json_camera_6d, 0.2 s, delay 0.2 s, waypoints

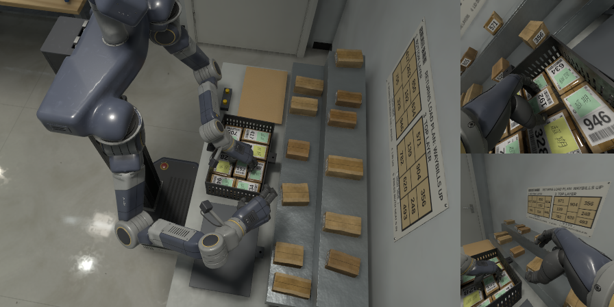R 75 123 1070, 13 -28 95, 86 -44 -25, 66, tips 15 6 124, 23 87 125, 7 87 125, -10 40 66, -21 39 60. L 44 50 1397, -1 45 89, -98 -19 9, 45, tips 15 -17 124, 24 -77 125, 6 -77 125, -10 -43 56, -22 -42 51. Base. Camera 1312, 0 -47 -88
{"right": {"position": [0.075, 0.123, 1.070], "rotation": [-0.486, -0.854, -0.187, 0.865, -0.438, -0.246], "gripper": 0.066, "thumb": [0.015, 0.006, 0.124], "index": [0.023, 0.087, 0.125], "middle": [0.007, 0.087, 0.125], "ring": [-0.010, 0.040, 0.066], "little": [-0.021, 0.039, 0.060]}, "left": {"position": [0.044, 0.050, 1.397], "rotation": [-0.213, 0.874, -0.437, -0.977, -0.193, 0.089], "gripper": 0.045, "thumb": [0.015, -0.017, 0.124], "index": [0.024, -0.077, 0.125], "middle": [0.006, -0.077, 0.125], "ring": [-0.010, -0.043, 0.056], "little": [-0.022, -0.042, 0.051]}, "base": [0.000, 0.000, 0.000]}

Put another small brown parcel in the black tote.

{"right": {"position": [0.075, 0.124, 1.070], "rotation": [-0.487, -0.853, -0.187, 0.864, -0.440, -0.245], "gripper": 0.066, "thumb": [0.015, 0.006, 0.124], "index": [0.023, 0.086, 0.125], "middle": [0.006, 0.087, 0.125], "ring": [-0.010, 0.041, 0.065], "little": [-0.021, 0.039, 0.060]}, "left": {"position": [0.044, 0.050, 1.396], "rotation": [-0.213, 0.874, -0.437, -0.977, -0.194, 0.089], "gripper": 0.052, "thumb": [0.014, -0.013, 0.124], "index": [0.024, -0.081, 0.125], "middle": [0.006, -0.081, 0.126], "ring": [-0.010, -0.042, 0.056], "little": [-0.022, -0.042, 0.051]}, "base": [0.000, 0.000, 0.001]}
